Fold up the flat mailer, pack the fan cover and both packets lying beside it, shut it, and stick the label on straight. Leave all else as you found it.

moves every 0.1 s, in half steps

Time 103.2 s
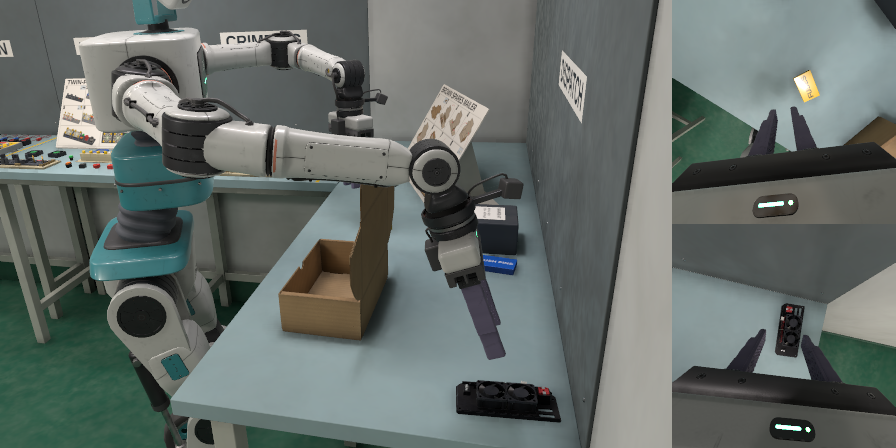C523 R546621418533594494482500402071e449545428 L501617585499600496560497420026e459540649

R519542479499500499500 L524516479490404501540
R517544483 L523516480490404501540
R516546485 L524514482492404500540
R513548487 L524516482492404500525
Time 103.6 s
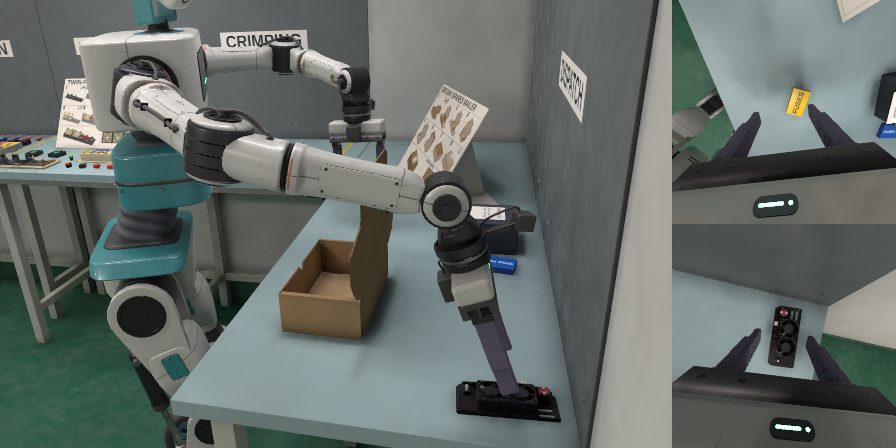C523 R549631415533594494482500402084e454550432 L506621580504599490598495481092e460543647

R507548490 L527516482490404501500
R506544494 L527516482490404501500e506506486
R504538496 L526516483490404501500e507504485
R501530499 L524516485490404501500
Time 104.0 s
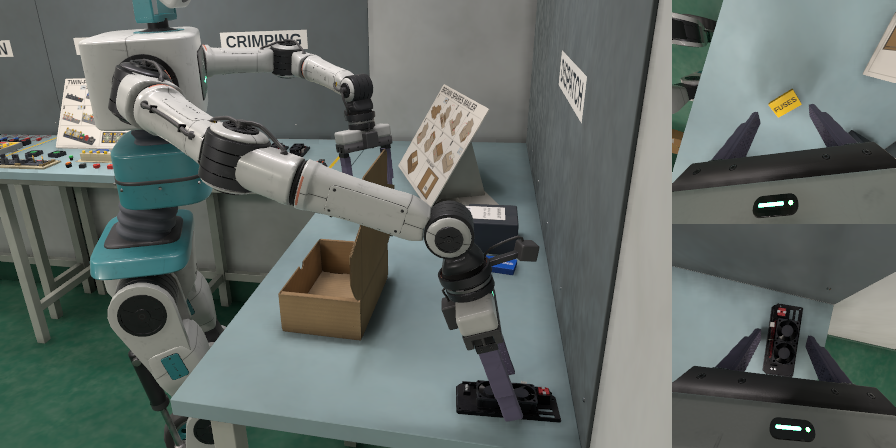C523 R550641413533594494482500402084e458554436 L512624577510599488585498552092e461545644

R501522499 L523516486491410503500
L514508489494444500500
hold
R499500501 L500500500500498500500
